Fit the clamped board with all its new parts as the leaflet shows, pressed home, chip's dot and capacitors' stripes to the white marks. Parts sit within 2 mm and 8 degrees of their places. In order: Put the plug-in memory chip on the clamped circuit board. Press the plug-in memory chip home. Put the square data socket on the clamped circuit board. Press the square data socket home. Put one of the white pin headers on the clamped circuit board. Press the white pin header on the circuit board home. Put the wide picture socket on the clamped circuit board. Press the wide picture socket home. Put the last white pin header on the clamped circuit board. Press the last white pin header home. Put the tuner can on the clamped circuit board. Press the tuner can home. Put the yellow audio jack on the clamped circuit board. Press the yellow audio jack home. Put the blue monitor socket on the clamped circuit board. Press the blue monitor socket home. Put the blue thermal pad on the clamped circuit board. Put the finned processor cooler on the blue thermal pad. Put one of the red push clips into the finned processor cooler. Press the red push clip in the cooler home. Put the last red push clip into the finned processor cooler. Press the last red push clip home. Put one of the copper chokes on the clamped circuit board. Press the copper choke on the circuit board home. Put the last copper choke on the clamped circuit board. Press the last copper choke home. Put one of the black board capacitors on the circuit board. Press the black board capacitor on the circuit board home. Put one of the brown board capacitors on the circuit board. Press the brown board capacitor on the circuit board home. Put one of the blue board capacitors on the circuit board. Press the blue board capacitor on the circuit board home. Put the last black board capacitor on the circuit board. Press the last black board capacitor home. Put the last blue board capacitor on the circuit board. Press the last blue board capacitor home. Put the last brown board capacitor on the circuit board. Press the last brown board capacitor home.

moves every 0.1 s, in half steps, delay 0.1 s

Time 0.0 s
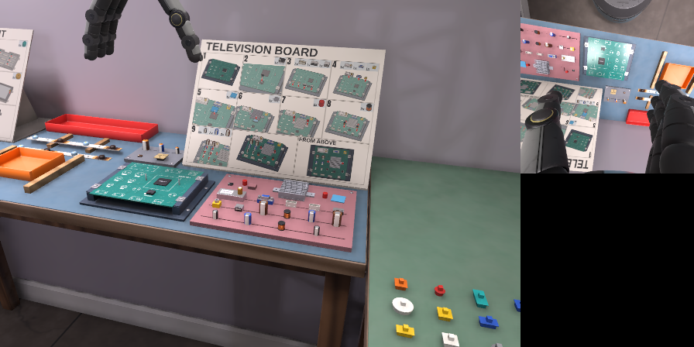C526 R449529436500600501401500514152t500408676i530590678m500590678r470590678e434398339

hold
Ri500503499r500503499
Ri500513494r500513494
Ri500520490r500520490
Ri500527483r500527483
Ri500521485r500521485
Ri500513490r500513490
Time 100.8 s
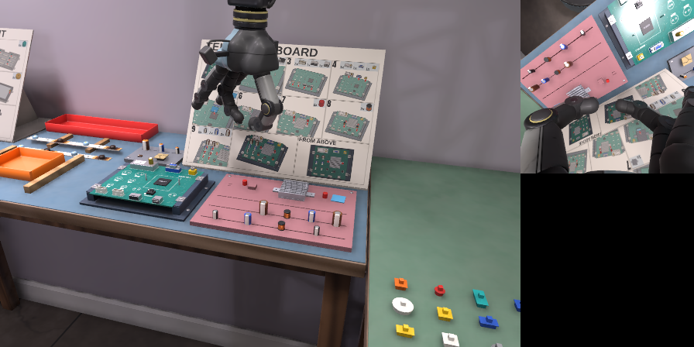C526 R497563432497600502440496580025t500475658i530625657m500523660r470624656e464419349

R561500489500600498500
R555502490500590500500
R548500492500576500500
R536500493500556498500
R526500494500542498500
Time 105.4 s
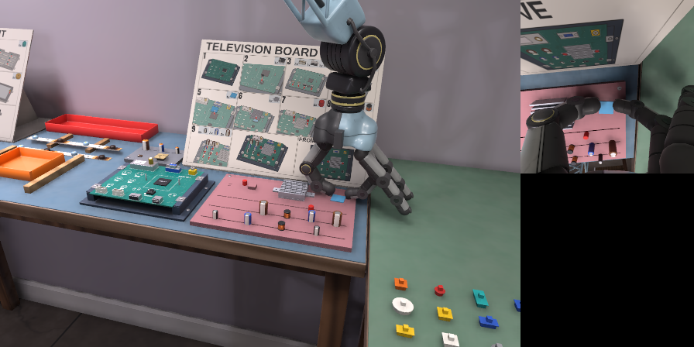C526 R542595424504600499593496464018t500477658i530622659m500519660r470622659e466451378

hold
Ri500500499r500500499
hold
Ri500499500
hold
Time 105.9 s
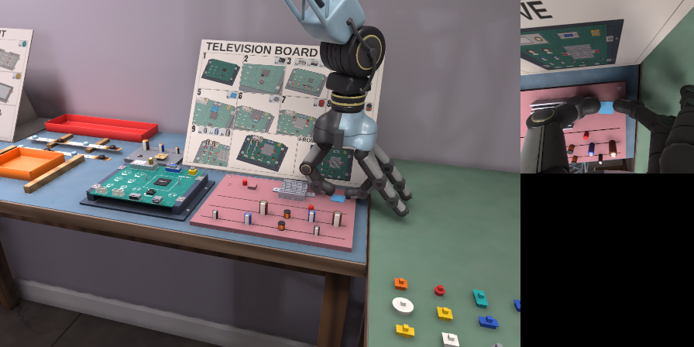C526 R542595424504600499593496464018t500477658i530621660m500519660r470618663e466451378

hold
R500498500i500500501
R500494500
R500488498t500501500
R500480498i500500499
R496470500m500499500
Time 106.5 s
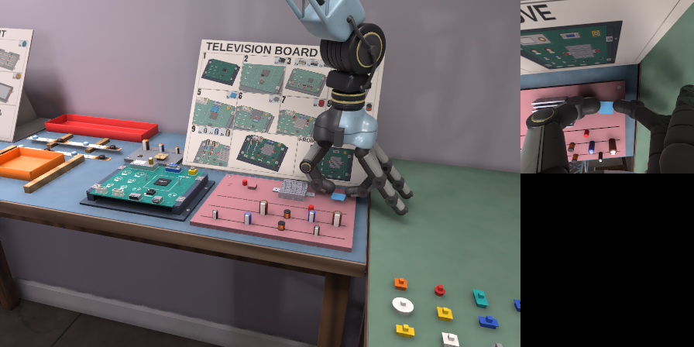C526 R542594424504600499593496464018t500477658i530621660m500519660r470617664e466450378

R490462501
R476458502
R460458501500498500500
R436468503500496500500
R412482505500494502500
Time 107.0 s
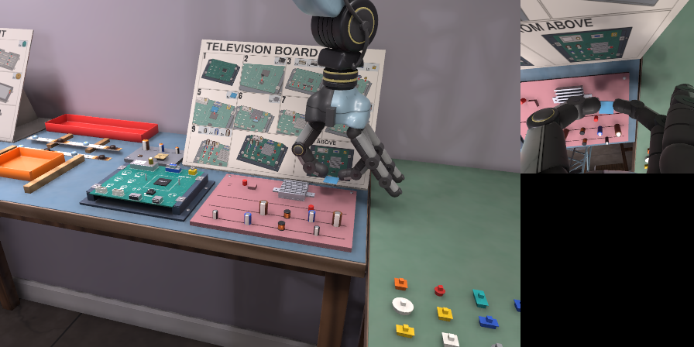C526 R536584424504600499593496464018t500477658i530616664m500519661r470617664e461442376

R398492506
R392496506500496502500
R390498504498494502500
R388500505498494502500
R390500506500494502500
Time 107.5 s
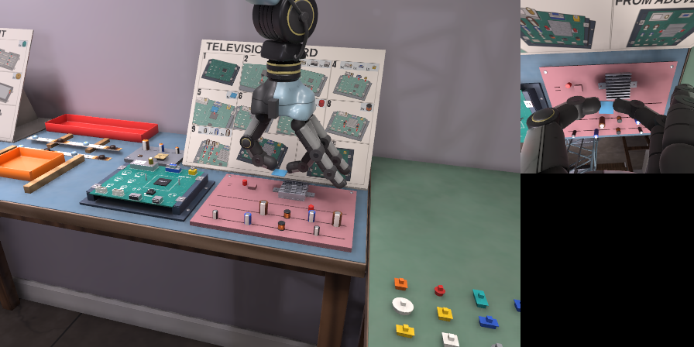C526 R510583425503600500595497469018t500477658i530616664m500519661r470617664e447431376

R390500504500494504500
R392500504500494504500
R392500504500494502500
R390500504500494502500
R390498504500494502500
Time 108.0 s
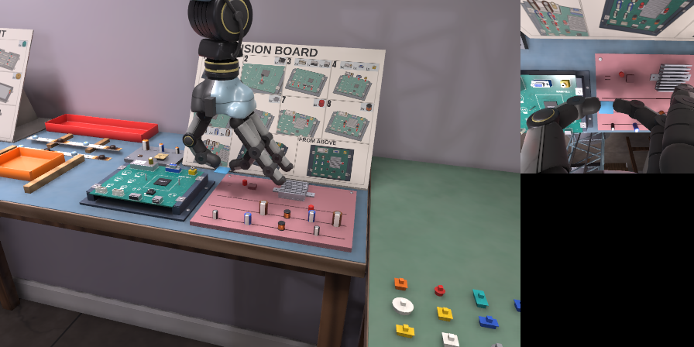C526 R482583427502600501596499474018t500477658i530616664m500519661r470617664e433424375

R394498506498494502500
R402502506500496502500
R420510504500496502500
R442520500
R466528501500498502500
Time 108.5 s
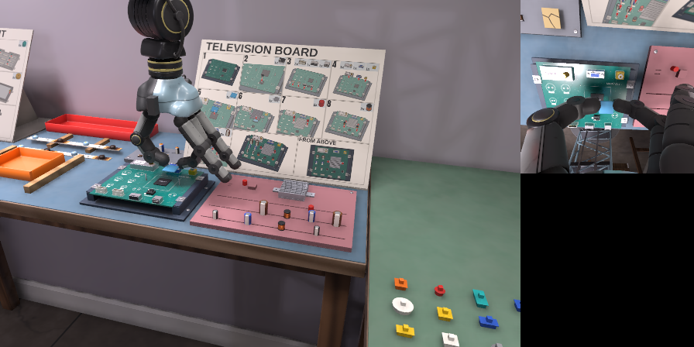C526 R458584428500600501597500478018t500477658i530616664m500519661r470617664e419420375

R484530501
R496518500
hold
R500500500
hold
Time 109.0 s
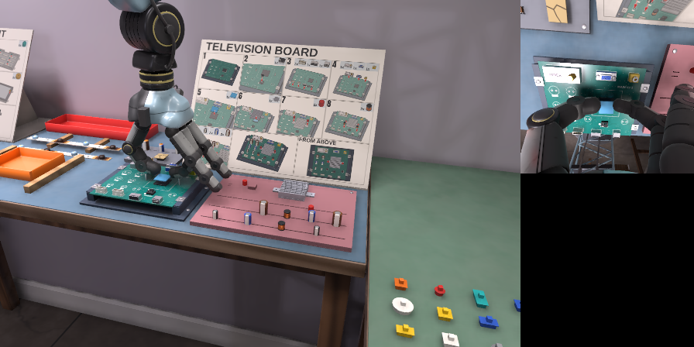C526 R455589428500600501598500478018t500477658i530616664m500519661r470617664e419422377

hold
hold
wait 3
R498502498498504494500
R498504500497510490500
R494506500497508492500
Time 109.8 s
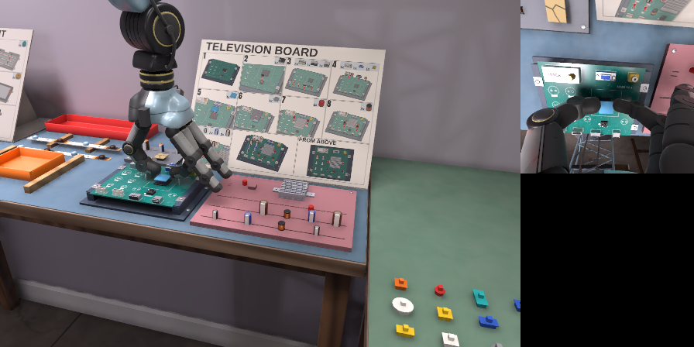C526 R455589428501600501597499477018t500477658i530616664m500519661r470617664e418423378

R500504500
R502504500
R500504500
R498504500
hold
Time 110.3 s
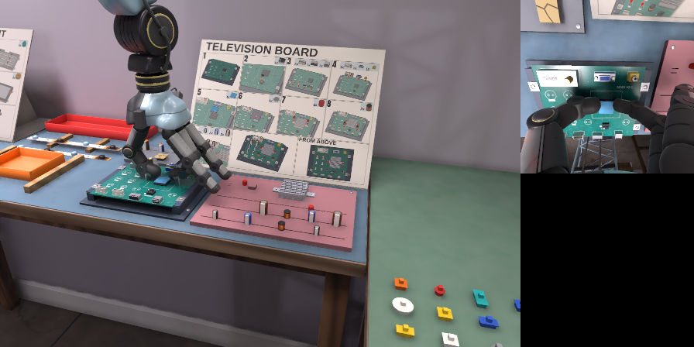C526 R455590428504600499596496474018t500477658i530616664m500519661r470617664e414424380

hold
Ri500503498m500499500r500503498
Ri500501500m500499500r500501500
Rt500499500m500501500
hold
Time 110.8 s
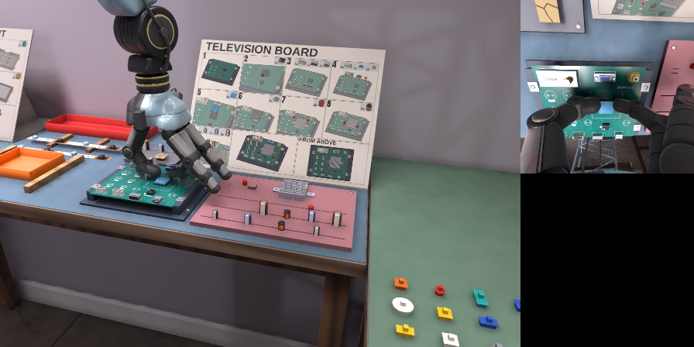C526 R455590428504600499596496474018t500478658i530617663m500519661r470618663e414424380

Rt500498500m500502500
Rt500497500m500502500
Rt500496500m500503500
Rt500496500
hold
Rt500497501
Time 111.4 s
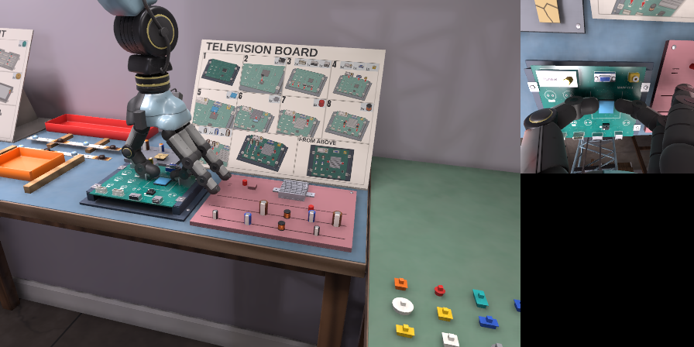C526 R455590428504600499596496474025t500474657i530616665m500522661r470616664e414424380

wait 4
R500498500t500499501
R500494500
R500488498
R500480498t500501500
R500472500t500502499i500505496r500504496
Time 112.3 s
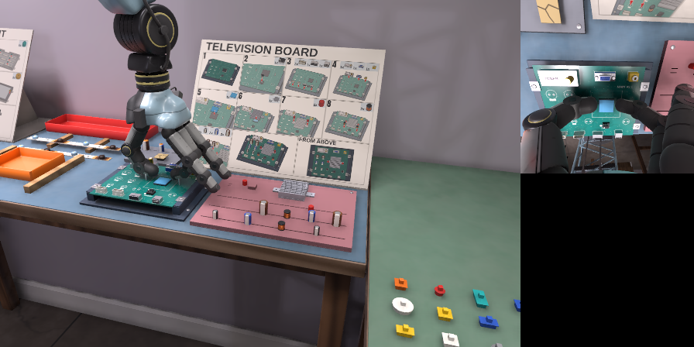C526 R455589428504600499596496474028t500472659i530616665m500523661r470616664e413423379

R500464500i500506494m500500499r500506495
R500458500i500506495r500505496
R500450500t500501500i500505496r500505496
R500456500t500501500r500505495
R500472500i500504496
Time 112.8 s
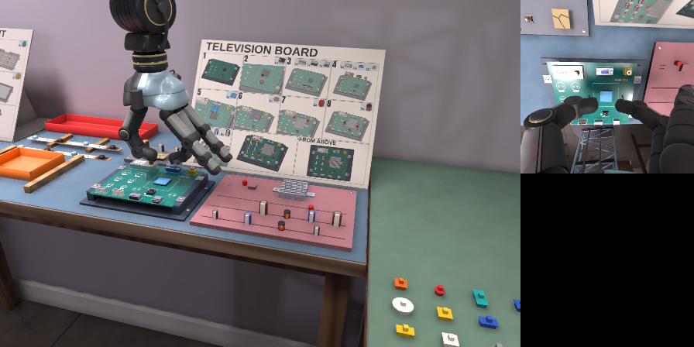C526 R455580428504600500596496474026t500474658i530621661m500523660r470621661e411418374

Rr500504496
Ri500504497r500503497
Ri500505496r500503497
Ri500503497
Rr500503497
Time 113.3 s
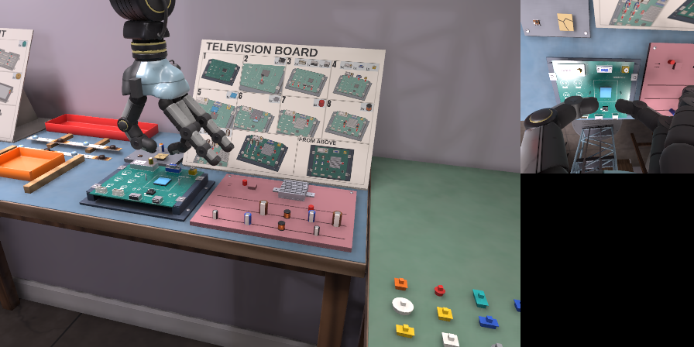C526 R455576428504600499596496474025t500474658i530624657m500523660r470619662e410416372

Rr500503497
Ri500503497r500503497
Rr500503497
hold
Rr500510491
Rt500493508i500499501m500508507r500506495
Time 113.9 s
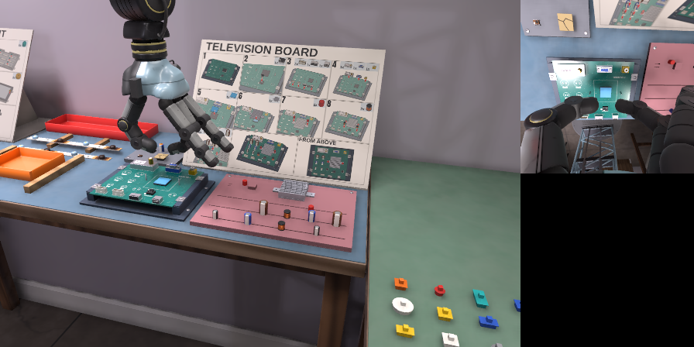C526 R455576428504600499596496474025t500474658i530622659m500523660r470616665e410416372

Rt500474519i500491507m500529518r500494504
Rt500449520i500478515m500552519r500479513
Rt500445510i500472516m500556509r500480512
Rt500462501
Rt500478496i500488505m500517497r500499500
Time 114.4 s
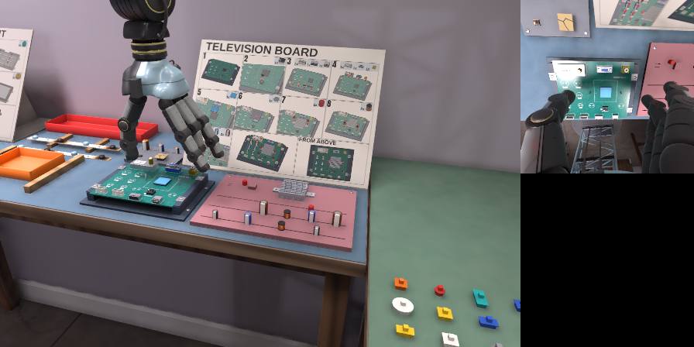C526 R455576428504600499596496474136t500422680i530598675m500581681r470594678e410416372

hold
Rt500495498
R502498500500502500500t500500499i500498500m500499500r500499498
R512492501500508500500t500504500i500495500m500495500r500496498
R522486500500516500500t500507500i500492500m500492500r500492498
